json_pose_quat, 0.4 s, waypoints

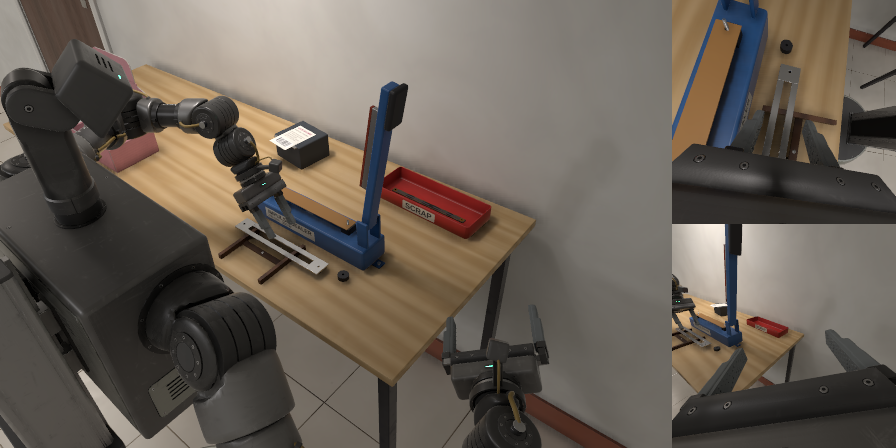R 400 -451 1029, 84 54 -7, 53 -78 32, 110. L 479 126 862, 1 -56 -83, -100 -2 0, 55. Base. Camera -133 -679 1683, 54 55 -64, 67 -74 -6
{"right": {"position": [0.400, -0.451, 1.029], "rotation": [0.084, -0.658, -0.319, -0.677], "gripper": 0.110}, "left": {"position": [0.479, 0.126, 0.862], "rotation": [0.208, 0.683, -0.668, 0.209], "gripper": 0.055}, "base": [0.000, 0.000, 0.000]}

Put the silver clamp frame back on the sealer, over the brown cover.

{"right": {"position": [0.400, -0.450, 1.029]}, "left": {"position": [0.478, 0.143, 0.804]}}
